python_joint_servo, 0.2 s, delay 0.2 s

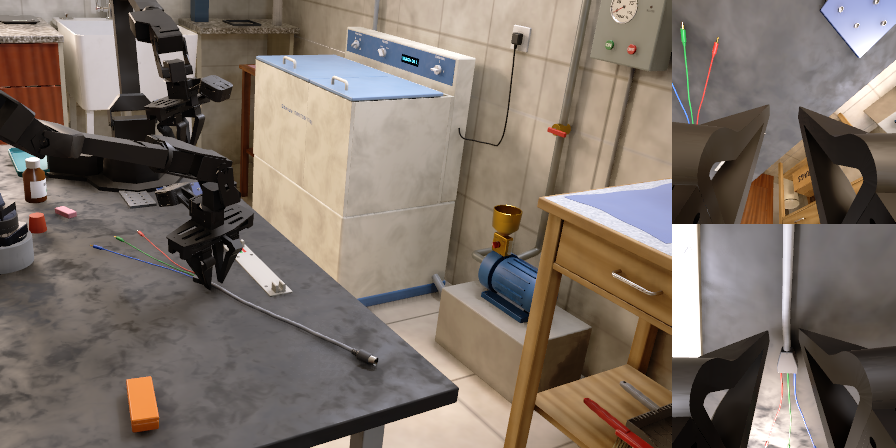R joints 55 42 66 7 66 -96, 360 -9 814, -3 14 -99, -53 -84 -10, 25. L joints 56 -14 121 -8 69 38, 243 248 946, 15 1 -99, 35 94 6, 24. Camera 616 -1035 1346, -6 93 -37, 99 9 7
right.servo_j([0.954, 0.737, 1.153, 0.118, 1.160, -1.670])
right.gripper.move(0.025)
left.servo_j([0.972, -0.245, 2.108, -0.137, 1.210, 0.657])
left.gripper.move(0.024)

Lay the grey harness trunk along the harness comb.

right.servo_j([0.953, 0.736, 1.159, 0.122, 1.164, -1.669])
right.gripper.move(0.000)
